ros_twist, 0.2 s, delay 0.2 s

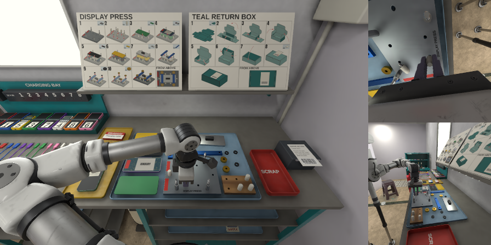R 557 -6 49, 0 0 -100, -100 0 0, 15. Base. Head 0 38. Camera 256 0 563, 79 0 -62, 0 -100 0

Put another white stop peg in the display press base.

twist: {linear: {x: 0.000, y: -0.001, z: -0.021}, angular: {x: 0.00, y: 0.00, z: 0.00}}
gripper: {position: 0.007}
cmd_vel: {linear: {x: 0.000, y: 0.000}, angular: {z: 0.00}}
head: {pan: 0.00, tilt: 0.00}
